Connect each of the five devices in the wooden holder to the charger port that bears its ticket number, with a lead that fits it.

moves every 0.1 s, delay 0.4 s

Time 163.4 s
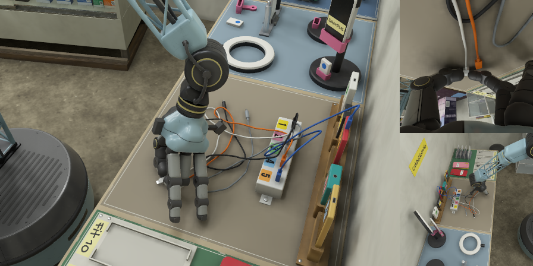C547 R479676379468590472540486410007t500483658i530624657m500513661r470624657e426531430

Rt500506497i500492506m500490495r500492506
Ri500492506r500492506
Ri500492505r500492505
Ri500492505r500492505
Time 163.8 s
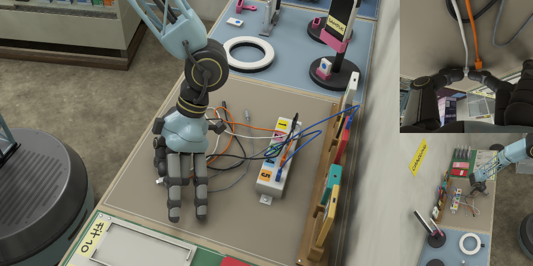C547 R479676379468590472540486410006t500483658i530619662m500512660r470619662e426531430

Rt500507496i500492505m500489494r500492505
R500499500t500513492i500492505m500480487r500492504
R500497500t500520487m500470478r500494503
R500492501501501498500t500521486i500493504m500468476r500494503
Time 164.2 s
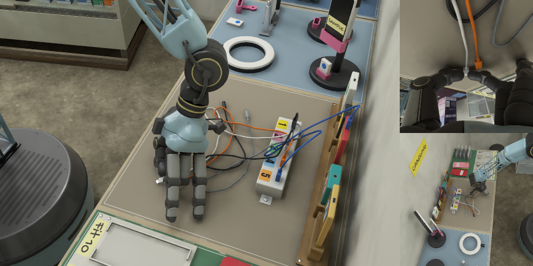C547 R479676379468590472540486409006t500483658i530610668m500512660r470609669e426531430

R501486501501501495500t500522485i500494503r500496502
R503480502500502491500t500523484i500495502r500496502
R506477504500502488500i500496502m500468475r500497502
R510475506501503485500i500496502
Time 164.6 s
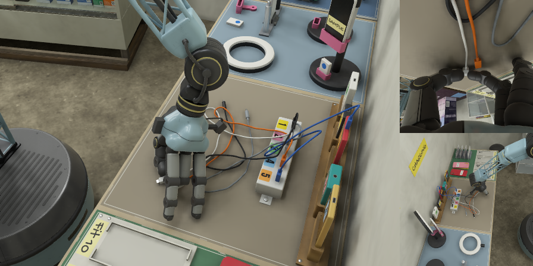C547 R479675379468590471540486409005t500483658i530604672m500512660r470600673e425529430

R515474508501504483500
R520475511501504482500
R525477514501503481500
R530479515501503481500
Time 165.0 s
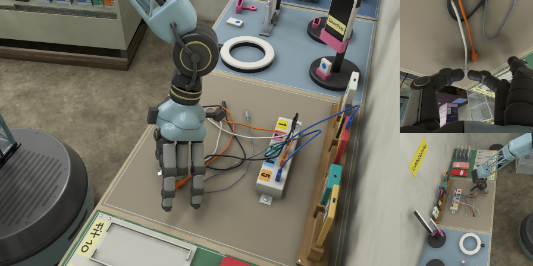C547 R482665381484595473534479408005t500484659i530597675m500512660r470596676e418517432

R533480516501503482500
R537481519502503482500
R539482520502503481500
R541483521501504481500
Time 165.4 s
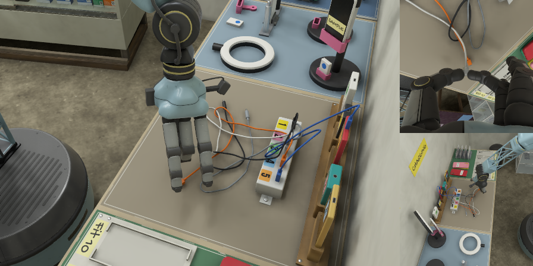C547 R493655386508596473522472407005t500484659i530596676m500512660r470596676e411507436

R543484522501504482500
R545486523502503482500
R545487522502503482500
R545488521501503482500
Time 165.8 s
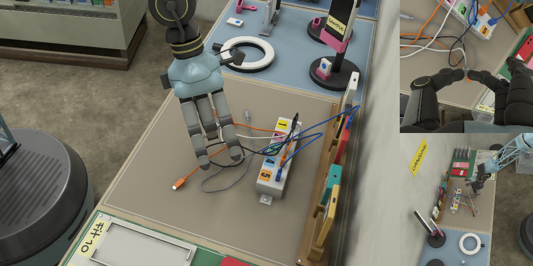C547 R508648393529592474511470405005t500484659i530595676m500512660r470596676e410504442

R546489523501503482500
R546491522502503482500
R546491521502503482500
R546492521502503483500
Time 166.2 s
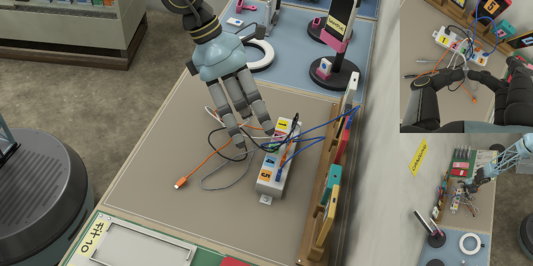C547 R528642402550582474499470404005t500484659i530595676m500512660r470596676e415506452

R547491522502504484500e521528542
R547493520502506486500e522533548
R548494522502508487500e522538549
R547495519502509488500i500499500m500466474r500499500
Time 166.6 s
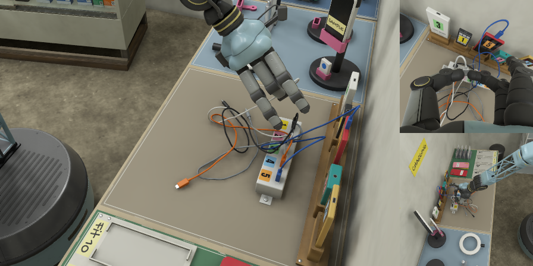C547 R548637411568568473488475404005t500484659i530595676m500512660r470596676e422513464

R544497517502510488500
R538499514501510488500
R531501511501510488500
R521501507500508490500
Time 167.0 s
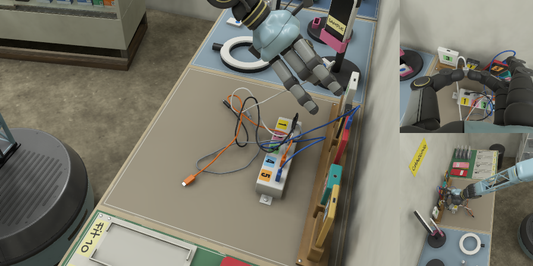C547 R568634420577555469475482405005t500484659i530595676m500512660r470595676e432528481

R512501504499506494500
R505500501499503496500
hold
hold
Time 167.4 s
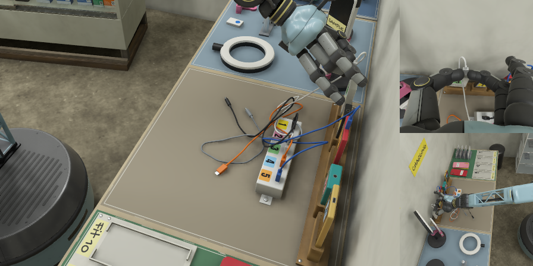C547 R583633425581544460460490409005t500483659i530594676m500512661r470594676e438548498

hold
hold
hold
R500501501
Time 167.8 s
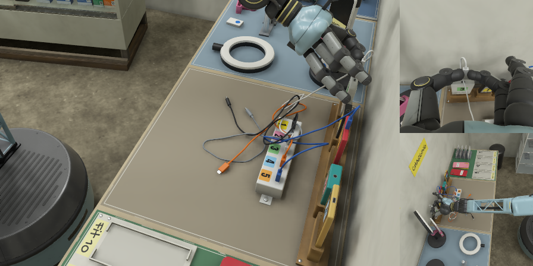C547 R586633425581540457456491410005t500483659i530594676m500512661r470594676e438553503

R500502503499499500500
R500503504498498500500
R500504504497498500500
R500504503498498500500
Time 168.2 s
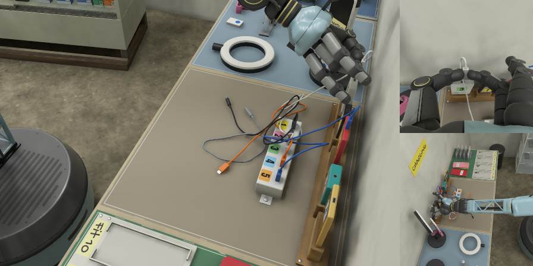C547 R586633426581539457456491410005t500483659i530594676m500512661r470594676e438553503

R500505503499498500500
R500505501499499500500
R500506501
R500505501
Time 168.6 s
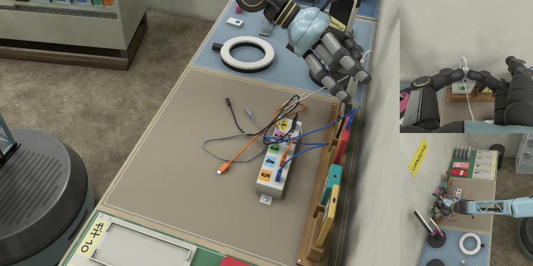C547 R586635427582538458459488409005t500483659i530594676m500512661r470594676e438554504

R500504499
R500504499
R500504499
R498502497
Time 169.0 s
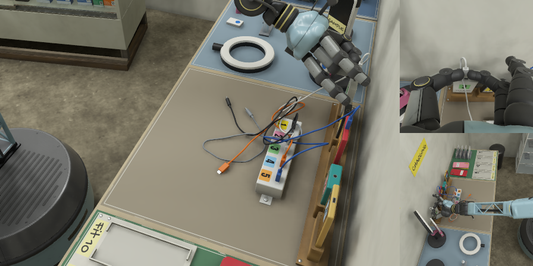C547 R586637428583538458460487409005t500483659i530594676m500512661r470594676e439556504

R497501496
R498501496
R499502498
R500502499
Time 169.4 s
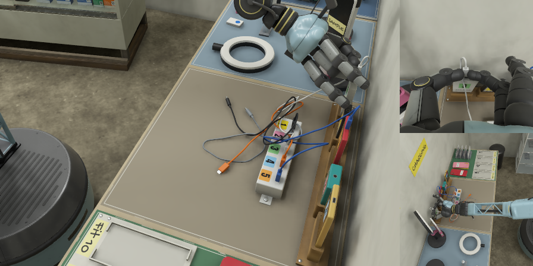C547 R586638427583538458460487409005t500483659i530594676m500512661r470594676e439557504

R500502499
R501501500
R501501501
R500501501
